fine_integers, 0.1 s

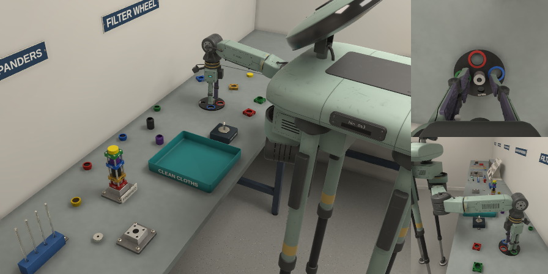R 738 -325 34, 0 0 -100, -41 91 0, 42. Base. Camera -209 978 899, 50 -66 -55, -80 -60 0
73808,-32536,3424,-6527,30726,3,4189,0,0,0

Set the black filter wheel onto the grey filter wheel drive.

73868,-32615,2924,-6517,30728,-41,1360,-15,2,0
